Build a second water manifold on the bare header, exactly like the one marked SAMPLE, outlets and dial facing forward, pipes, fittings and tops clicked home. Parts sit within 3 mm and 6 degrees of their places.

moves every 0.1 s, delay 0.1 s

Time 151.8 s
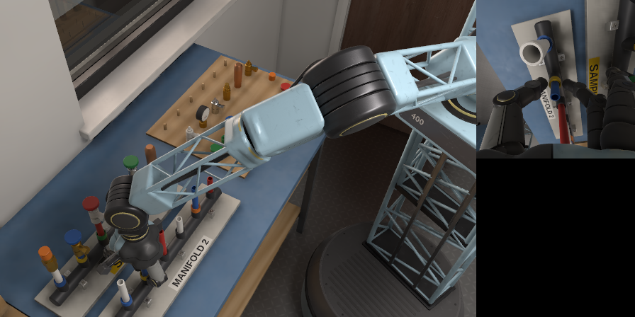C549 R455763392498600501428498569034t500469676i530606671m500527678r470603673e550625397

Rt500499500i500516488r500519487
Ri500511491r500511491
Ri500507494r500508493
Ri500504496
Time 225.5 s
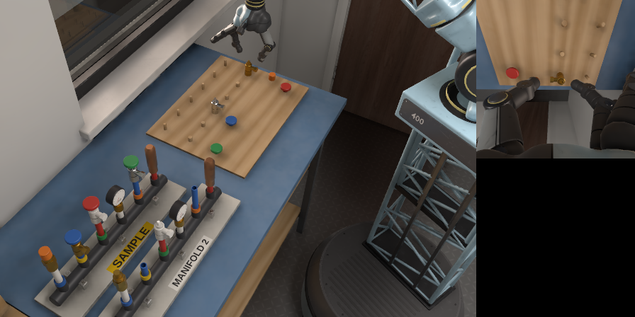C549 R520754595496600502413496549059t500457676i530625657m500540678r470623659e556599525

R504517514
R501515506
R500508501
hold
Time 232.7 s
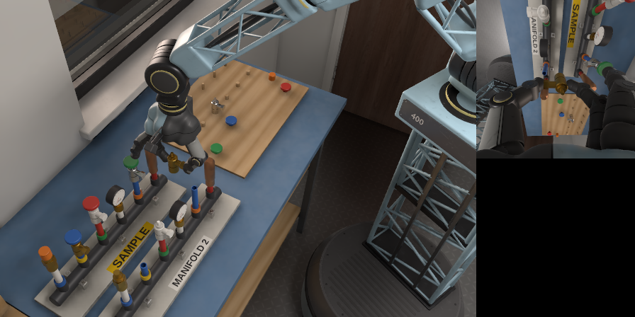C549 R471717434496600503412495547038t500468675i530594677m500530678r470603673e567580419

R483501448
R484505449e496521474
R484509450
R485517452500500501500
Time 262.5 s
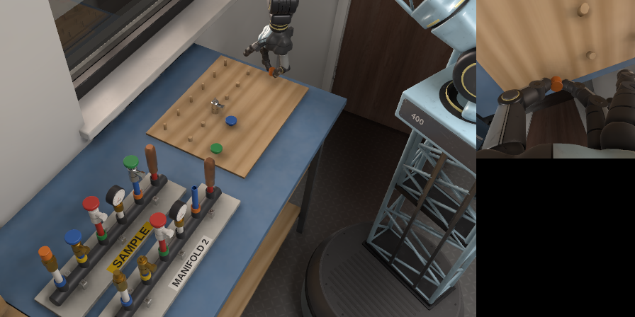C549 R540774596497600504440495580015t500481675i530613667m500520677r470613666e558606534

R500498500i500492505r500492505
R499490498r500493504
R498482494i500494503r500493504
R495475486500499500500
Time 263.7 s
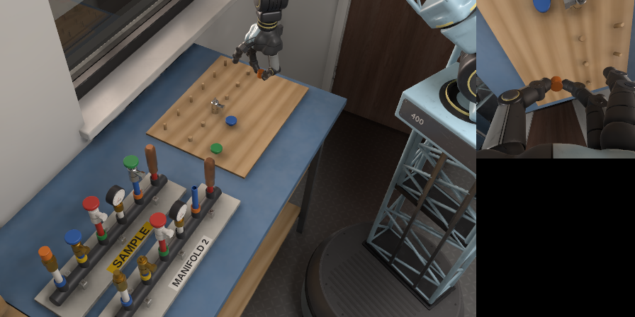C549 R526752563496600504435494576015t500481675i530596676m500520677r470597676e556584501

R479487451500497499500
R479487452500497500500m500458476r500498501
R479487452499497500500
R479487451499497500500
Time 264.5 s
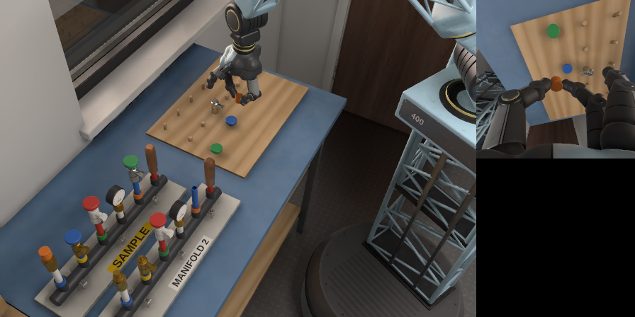C549 R507741519496600504429494570015t500481675i530595677m500520677r470594677e557576466

R479487451500497500500
R479487452500498500500
R479487452500497500500
R478487451500497500500
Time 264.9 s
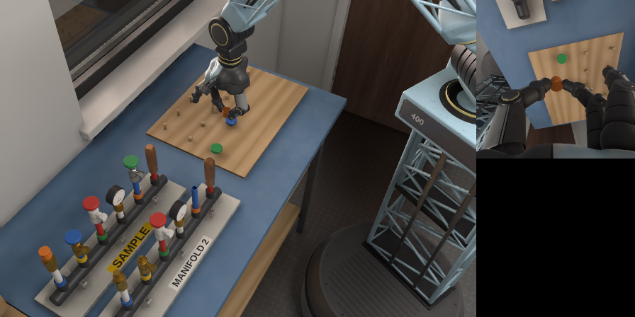C549 R499735498496600505426494567015t500481675i530595677m500520677r470594677e560575450

R478487452500497500500
R479487452500497500500
R479487451500497500500
R479487451500497500500e507503470
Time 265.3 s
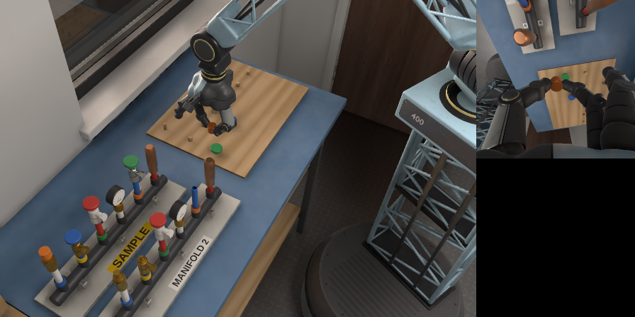C549 R489729477496600505423494564015t500481675i530595677m500520677r470594677e564575437

R479487452500497500500e506505471
R479487452500497500500
R479487452
R479487452500498500500
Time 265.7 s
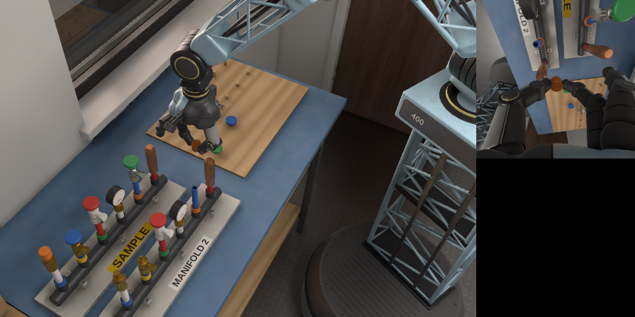C549 R480723455496600505421494561015t500481675i530595677m500520677r470594677e567577425

R479487451500497500500
R478487451499496500500
R478487451499497500500
R479487452500497501500
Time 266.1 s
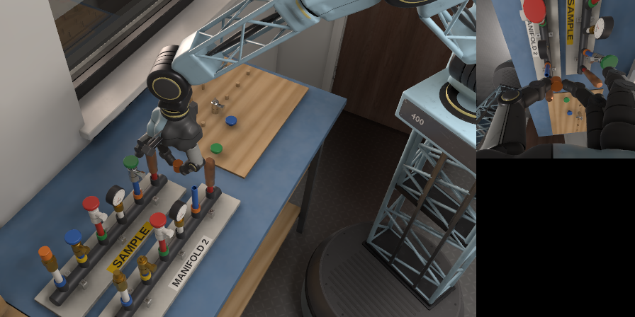C549 R471717434496600505418494557015t500481675i530595677m500520677r470594677e568581416

R479487452500497501500
R479487451500497500500
R478489452500497500500e496518480
R478492451500497500500
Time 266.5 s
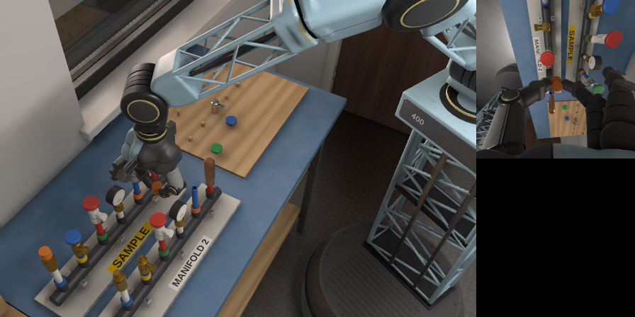C549 R462712412496600505416494553015t500481675i530595677m500520677r470594677e567588408

R479494450500497500500
R479498451499497501500
R479504453499497501500
R481512458
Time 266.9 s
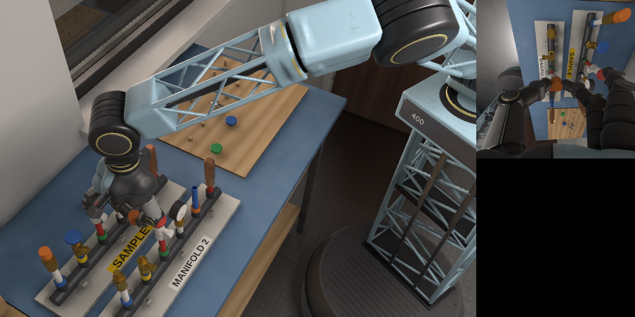C549 R453710390495600505413494550015t500481675i530595677m500520677r470594677e562599401

R484519464500498500500
R489523476
R494524486499499501500
R497521494
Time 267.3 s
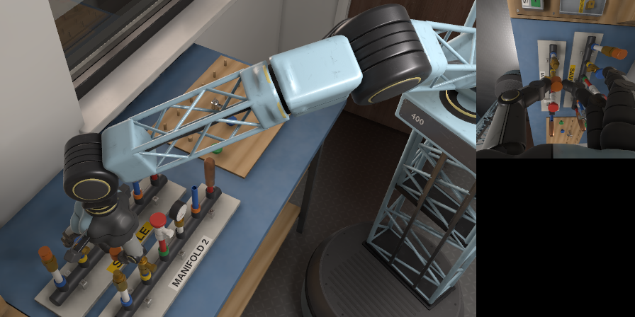C549 R447718377496600506412494548015t500481675i530595677m500520677r470594677e557611397

R499517498
R499509499
hold
R501500500
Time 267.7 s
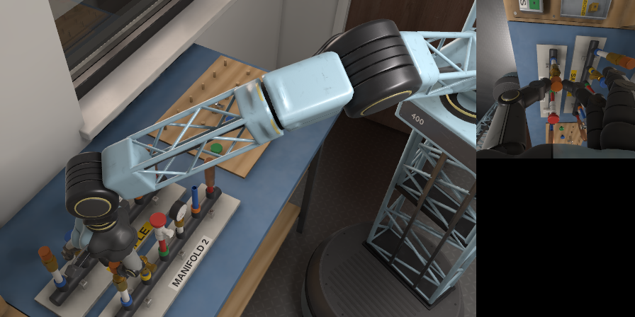C549 R447724375495600505412494547015t500481675i530595677m500520677r470594677e556614397

hold
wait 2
R500500501
hold
hold
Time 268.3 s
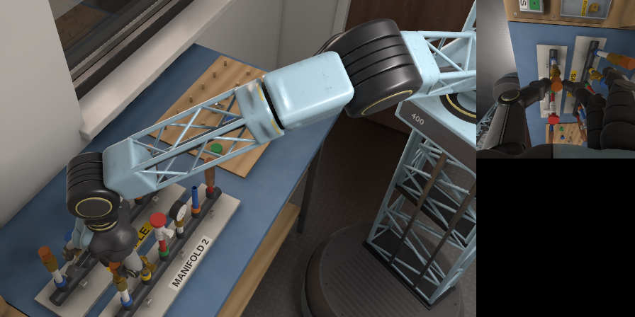C549 R447724376495600505412493547015t500481675i530595677m500520677r470594677e556613397

hold
R499503501
R499507501
R499508501
R500507500
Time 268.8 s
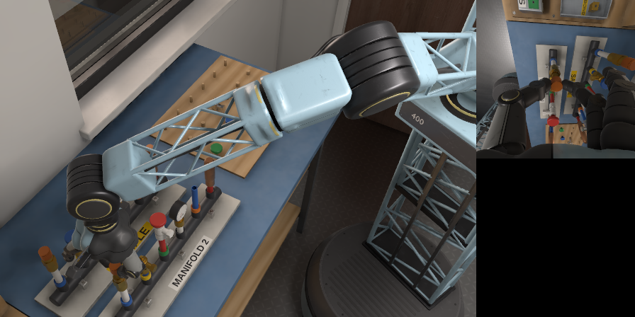C549 R447727376495600505412494547015t500481675i530595677m500520677r470594677e555615397

R500506500
R500507500
R500509501
R500511501
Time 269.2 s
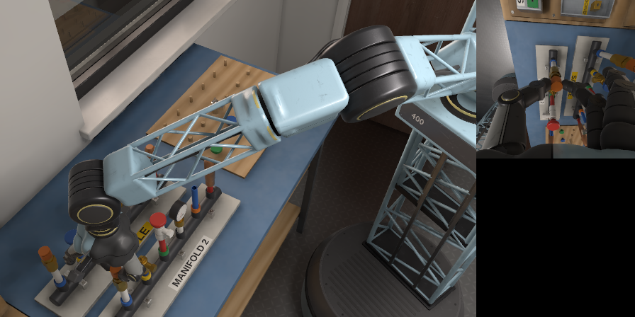C549 R447730376495600505412494547015t500481675i530595677m500520677r470594677e555616396

R500510500
R500508500
R500511501
R500513501e499508497
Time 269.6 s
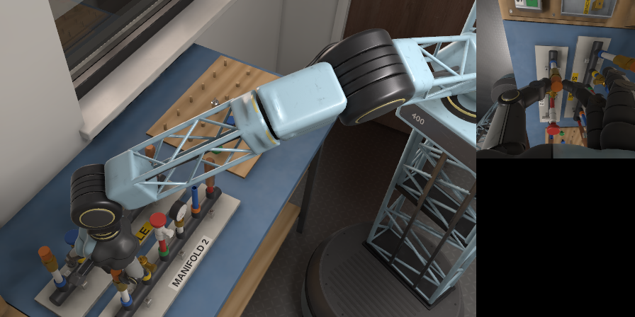C549 R447732376495600504412493547015t500481674i530595677m500520677r470594677e554618396

R500513501e499507497
Re499506498
hold
hold
R500512500
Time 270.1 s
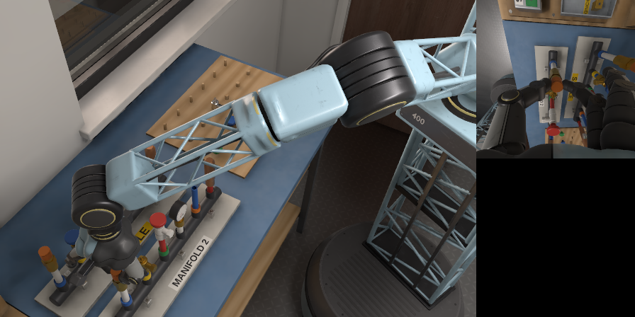C549 R447733376494600504412493547015t500482674i530595677m500520676r470594677e554618396

hold
R500511500
R500505500
R500499501
R500497501
R500496500
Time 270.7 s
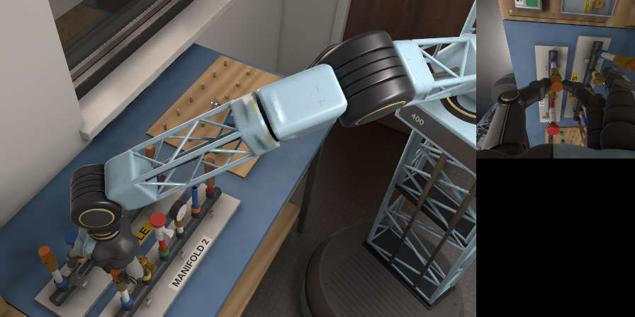C549 R447732376495600505412494548015t500481674i530595677m500520677r470594677e555618396

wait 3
R500498500t500514494m500477491
R500500500t500501500m500499500
Rt500499500m500501500
hold
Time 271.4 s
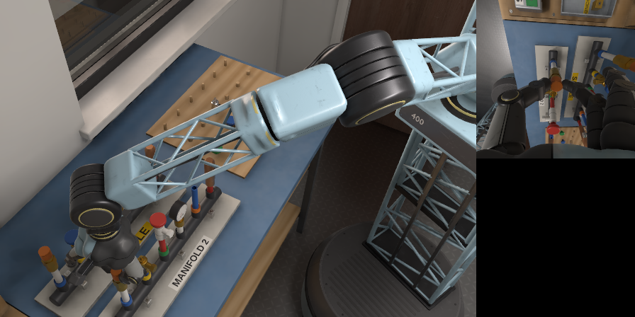C549 R446732376495600505412493548020t500479675i530595677m500522677r470594677e554618396

Rt500500499m500500499
R500499500t500499499
R500491501t500495500i500502499m500504500r500502499
R501481502t500488500i500516491m500509500r500516491
R505473510500499500500t500483501i500517491m500513501r500517491
R508471520499498500500i500516490m500512501r500517490
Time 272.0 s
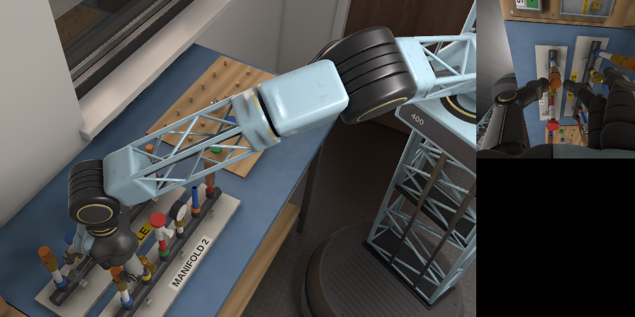C549 R447727376495600505412493547032t500472675i530603673m500528677r470602673e556612397

R512478534499496500500t500492501i500515489m500506501r500516489
R517487546500495499500i500512491r500513490
R519496551500495499500t500499500i500510492r500509492
R519501551500495500500r500504496e508474518
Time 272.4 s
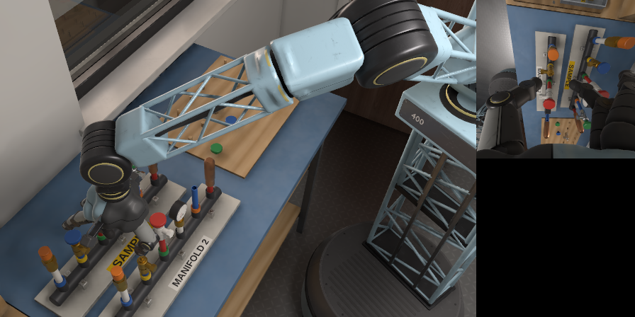C549 R452718393495600503409494542051t500462676i530621660m500536678r470621660e561597405

R519504551500495500500r500503497e506478518
R519505551501494499500r500503497
R519506551501494499500i500501499r500503497
R519507551500495499500r500503497
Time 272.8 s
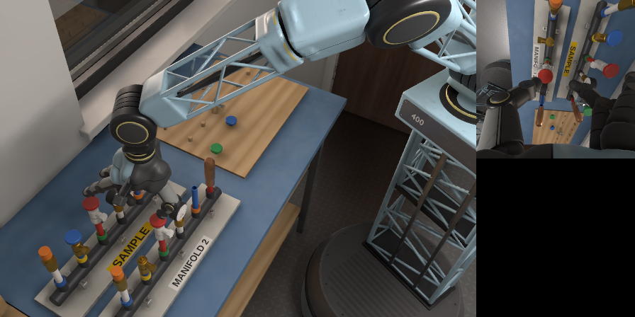C549 R460720415494600503406494533051t500461676i530624658m500536678r470620661e563588414

R519506551500495499500r500503497
R519506551500495500500r500503497
R519506551500495500500
R519506551500495499500r500503497
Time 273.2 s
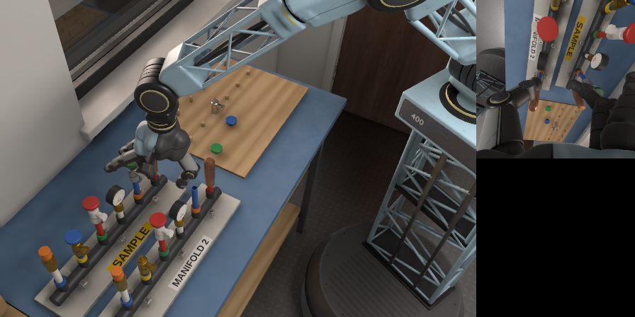C549 R468723438494600502404494526051t500461676i530625657m500536678r470618663e563581427

R519507551500495499500r500503497
R519506551500494500500
R520506551500494500500r500505496
R519506551500495500500r500506495
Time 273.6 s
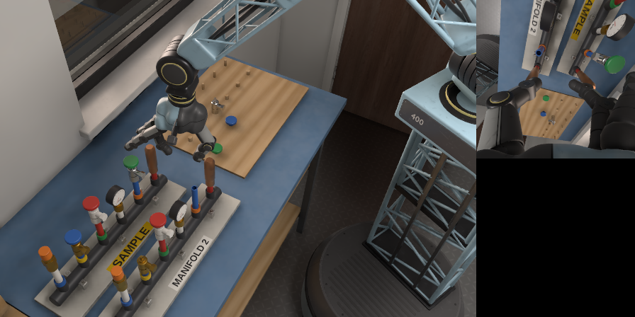C549 R477726460494600501402494517051t500461676i530625657m500536678r470615665e562576441

R519507550500495499500e497495528
R519507550500495499500r500505496
R519508551500495500500r500505496
R519510551500495500500r500505496
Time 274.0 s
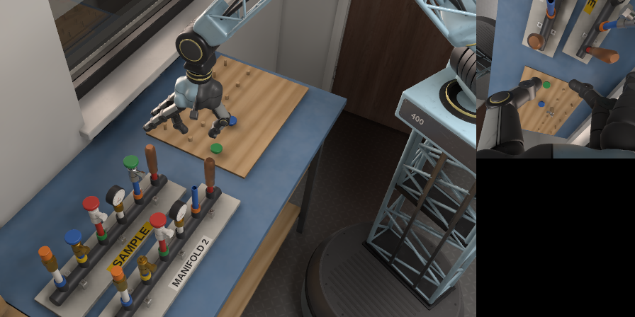C549 R485729482494600501401494509051t500461676i530625657m500536678r470620661e561574455

R519512550500495499500r500503497
R518514549500495500500
R518517548500495500500
R518519548500495500500
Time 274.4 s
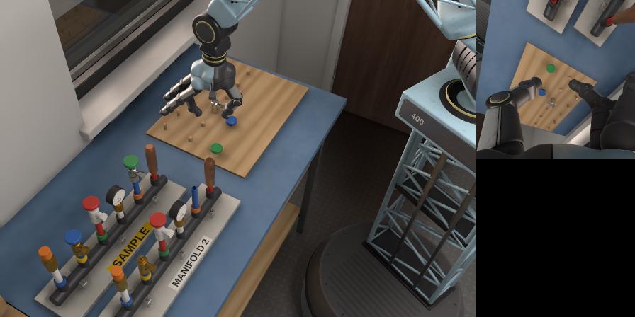C549 R492735504495600500400495501051t500461676i530625657m500536678r470624658e558575471

R517522546500495500500
R517526545500495500500
R516530541500496500500
R513534536500496500500
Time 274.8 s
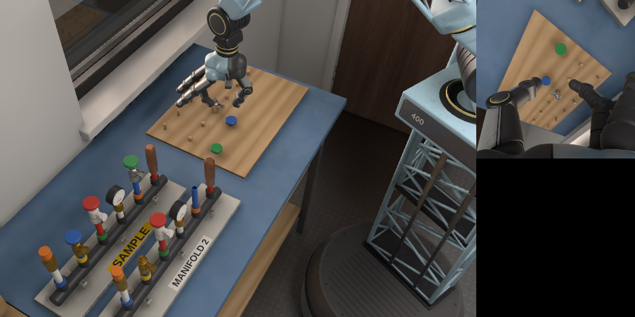C549 R500746524495600500400495493051t500461676i530625657m500536678r470624657e555581489

R510536528500497500500
R508536521
R506533513500499501500
R504529508
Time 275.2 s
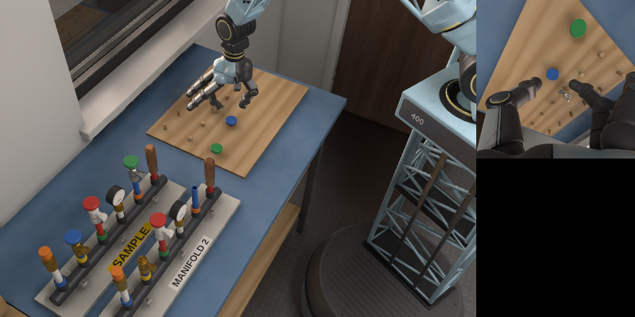C549 R504761536496600499401495490051t500461676i530625657m500536678r470624657e550592502

R502523504e491517508
R501517502e492513503
R500509500e496506502
R500502500e500501501
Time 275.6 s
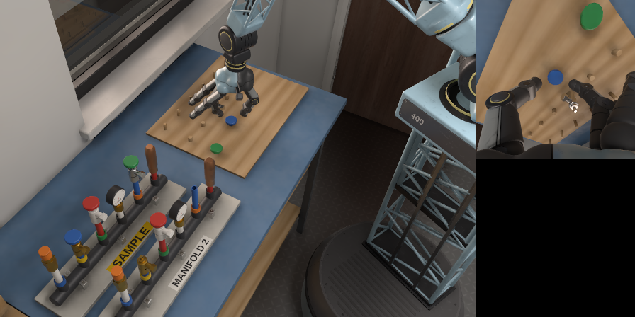C549 R504771537495600499401495489051t500461676i530625657m500536678r470624657e547598504

Re501500500
hold
hold
hold
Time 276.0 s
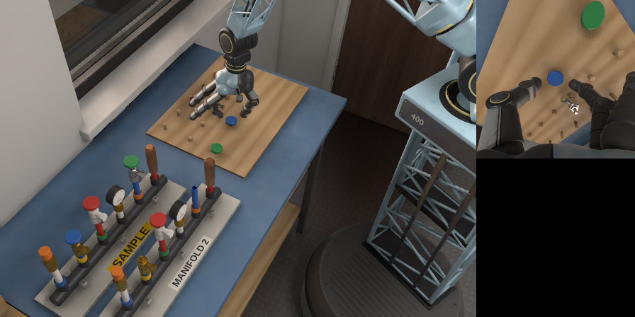C549 R504771538495600499401495489051t500461676i530625657m500536678r470624657e547598504

R500506500
R500512501
R499514501
R499511501
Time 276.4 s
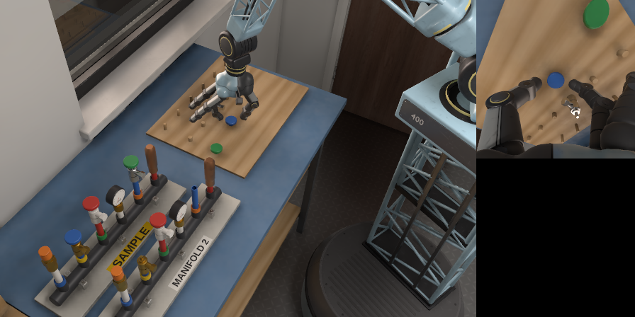C549 R504775538495600499401495489051t500461676i530625657m500536678r470624657e546601506

hold
R500502500
R500500500
hold
hold
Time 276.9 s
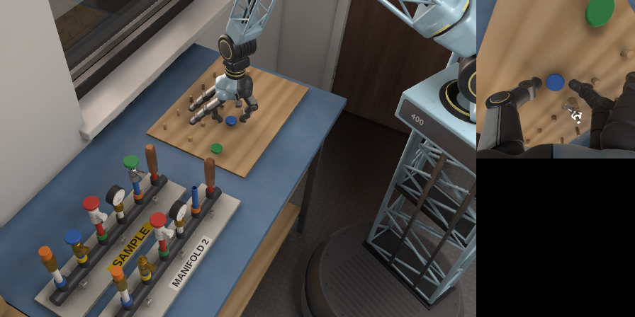C549 R504776538495600499401495489051t500461676i530625657m500536678r470624657e545602507

hold
hold
R501500499
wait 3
R499501501t500503500m500496500
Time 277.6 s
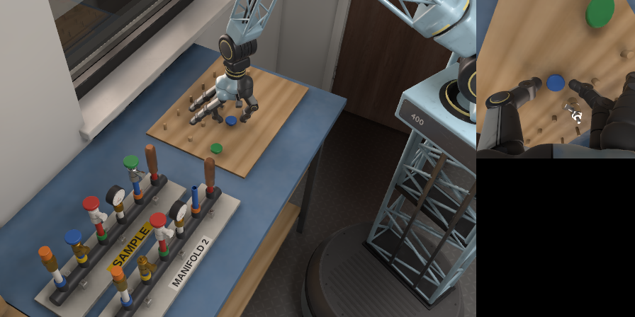C549 R504777538495600499401495489051t500461676i530625657m500536678r470624657e545602507

R499502501t500505500m500494500
R500502501
Rt500505500m500494500
Rt500505500m500494500
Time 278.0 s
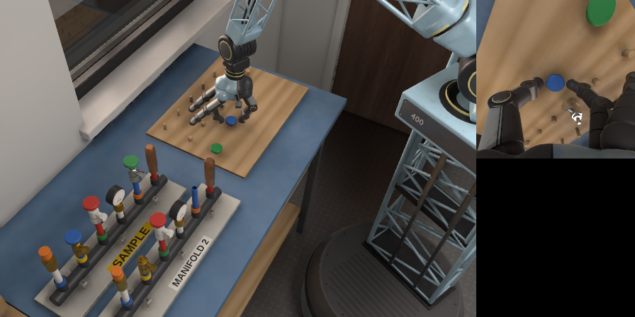C549 R504777538495600499401495489041t500466676i530625657m500530678r470624657e545603507

Rt500505500m500494500
Rt500505500m500494500
R500499500t500501500m500498499
R500495499t500511496i500496503m500482493r500497503
R500490499t500522492i500493506m500466484r500493506
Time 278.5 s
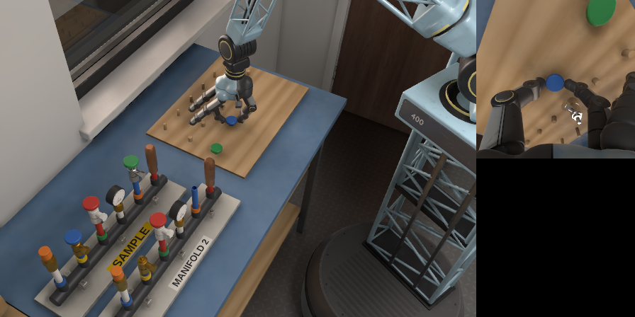C549 R504777538495600499401495489034t500469676i530624657m500526679r470624657e545602507

R500488500t500530487i500493506m500456477
R500490500t500529488i500492506r500492506
R500494500t500529488i500492506r500492506
Ri500492506r500492506
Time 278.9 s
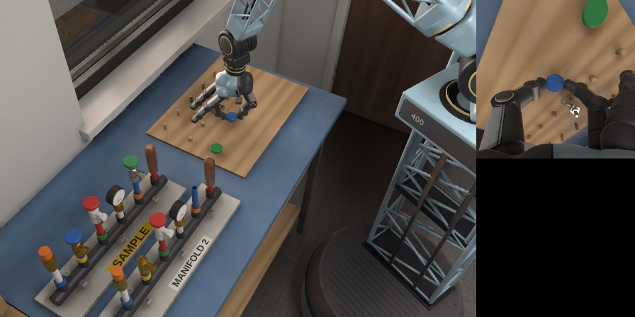C549 R504772538494600499401494489030t500471675i530616664m500524677r470616664e547599505

Ri500492505r500492505
Ri500492505r500492505
R500498500i500492505r500492505
R500490499i500492505r500492505
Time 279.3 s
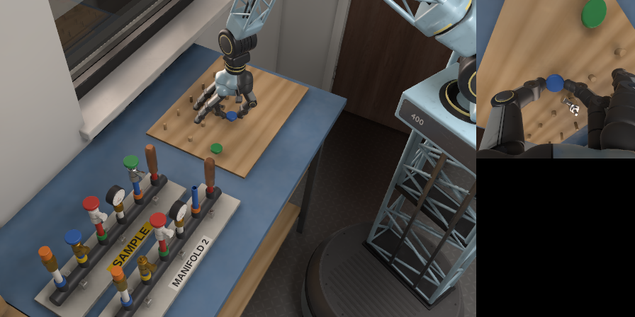C549 R504772538495600499401495489030t500471675i530606671m500524677r470606670e547599505

R499481497i500493504r500493504
R498471493
R496465488
R493461479500501499500
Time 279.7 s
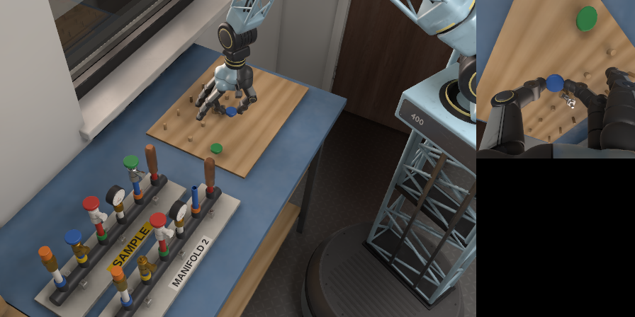C549 R503763536494600499401494489030t500471675i530599675m500524677r470599675e551590499

R490460471500502499500
R487463463500503499500i500498500r500499500
R486468460500503499500
R485472457500503499500i500498501r500498500
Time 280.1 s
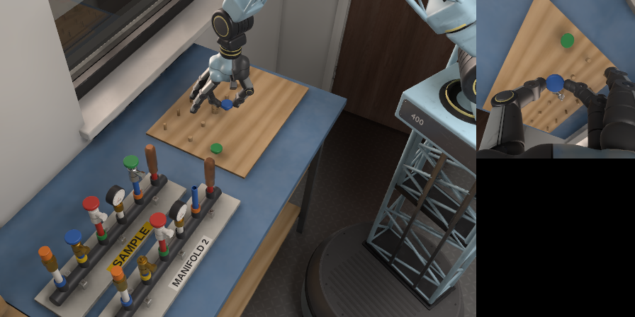C549 R499746522495600499400495492030t500471675i530597675m500524677r470598675e556580483

R484475455500503500500i500498501r500497501
R484479454500503500500
R484481453500503499500
R483483452500503499500
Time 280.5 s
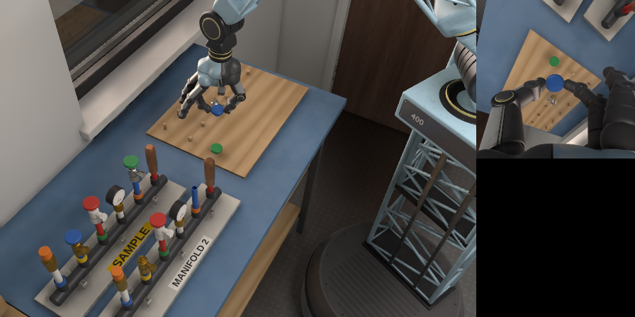C549 R492736503495600500400495497030t500471675i530595676m500524677r470595676e559575467

R482484452500503500500
R483486451500503500500e504499463
R483487451500503500500
R483488450500503500500
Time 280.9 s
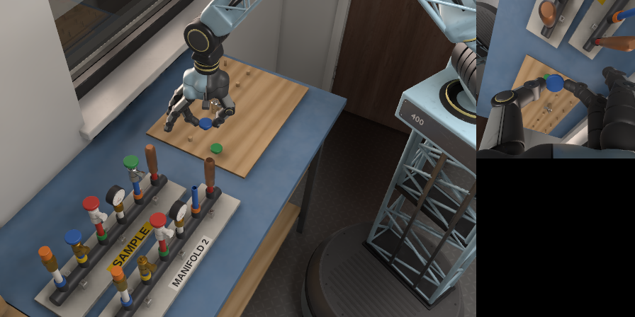C549 R485729481495600500400495502030t500471675i530595676m500524677r470595676e561574451

R483487451500504500500
R483487452500504500500
R483488451500503499500
R482488450500503500500
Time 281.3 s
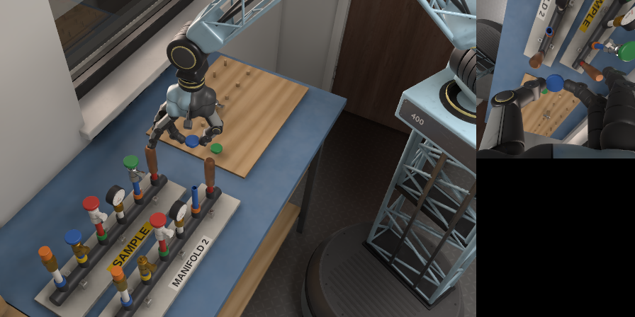C549 R478723460495600500400495508030t500471675i530595676m500524677r470595676e564575438

R482488451500503500500
R483488451500503500500
R483490450500503500500
R482491449500503500500
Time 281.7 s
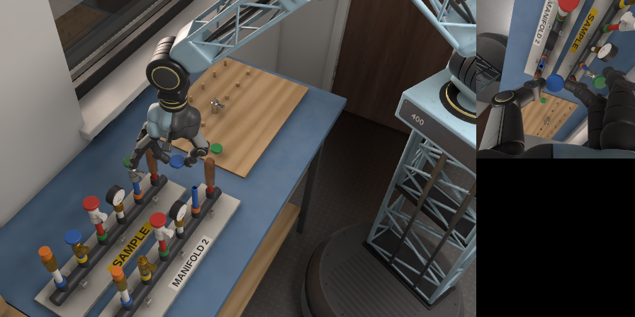C549 R470718438496600501401496513030t500471675i530595676m500524677r470595676e565578427

R482493450500503500500
R482497450499503501500e497516474
R482501450499504501500
R483507451500504500500
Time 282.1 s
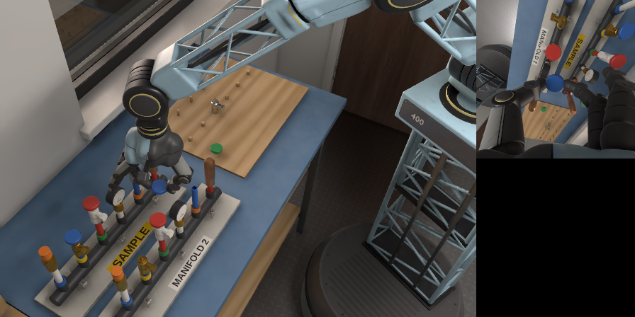C549 R463716416496600501402496518030t500471675i530595676m500524677r470595676e564586415

R484514454500503500500
R487521462
R490526471499502501500
R493527481
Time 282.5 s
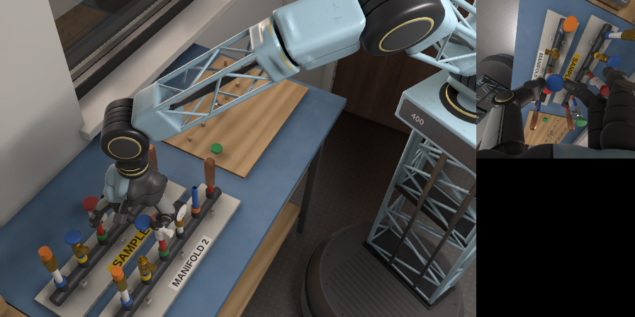C549 R457723397497600502402497522030t500471675i530595676m500524677r470595676e559598407

R496526490
R498522496
R500517498
R500508499
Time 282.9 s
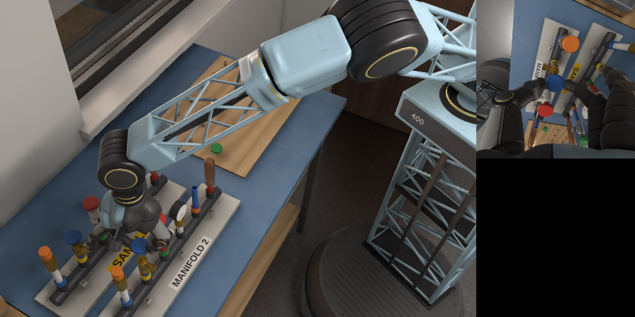C549 R455733392496600501403496523030t500471675i530595676m500524677r470595676e556604405

R501503500500500500500
hold
hold
hold
hold
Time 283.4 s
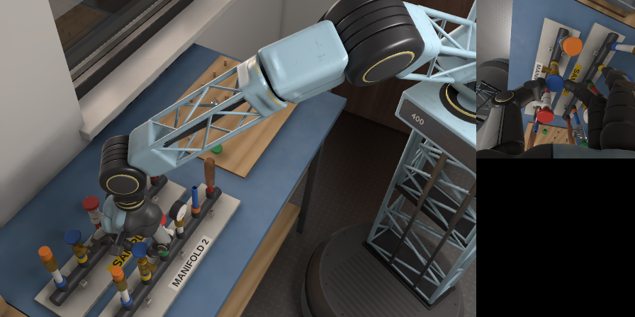C549 R455735392496600501403496523030t500471675i530595676m500524677r470595676e556604405

R499503501
R499506501
R499507501
R500506501
R500506501
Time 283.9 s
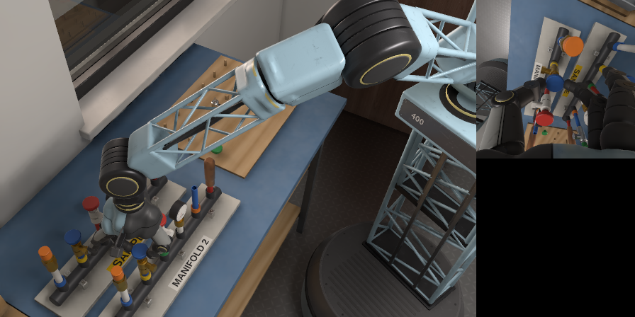C549 R455737393496600501403496523030t500471675i530595676m500524677r470595676e555606405

R500507500
R500507500
R500507500
R500507501
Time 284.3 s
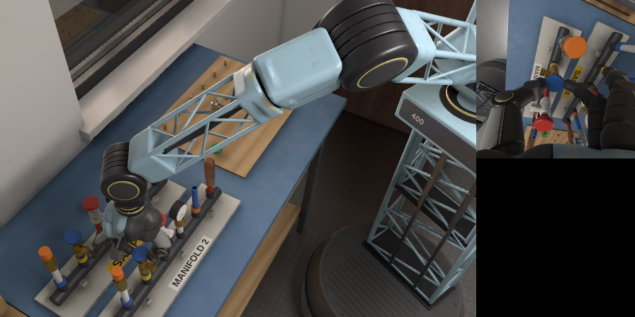C549 R455740393496600501403496523030t500471675i530595676m500524677r470595676e554608404

R500507501
R501510500
R500513500
R500513500500500500500
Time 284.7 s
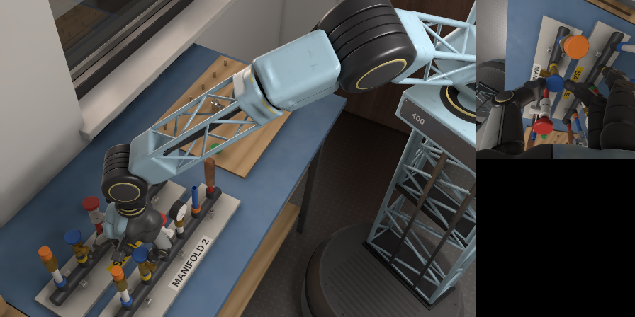C549 R455741393496600501403496523030t500472674i530595676m500525677r470595676e553608405

hold
hold
R500505500
R500499500
